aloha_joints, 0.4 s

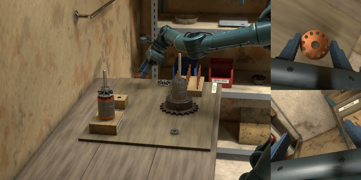R joints 147 54 -107 123 -47 98 -113, 290 -202 1194, 0 0 -100, 0 100 0, 110. L joints 74 9 -83 60 -140 82 86, 652 101 899, 48 30 -83, 53 -85 0, 59. Torso joints 410. Base. Camera -180 1789 1579, 42 -82 -38, -89 -45 -2
[1.287, 0.155, -1.454, 1.039, -2.444, 1.429, 1.501, 0.53, 2.571, 0.942, -1.875, 2.154, -0.813, 1.705, -1.969, 1.00, 0.410, 0.000, 0.000, 0.000]

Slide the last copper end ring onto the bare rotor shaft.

[1.372, 0.430, -1.397, 1.532, -2.330, 1.511, 1.340, 0.45, 2.571, 0.943, -1.875, 2.155, -0.813, 1.705, -1.969, 1.00, 0.410, 0.000, 0.000, 0.000]
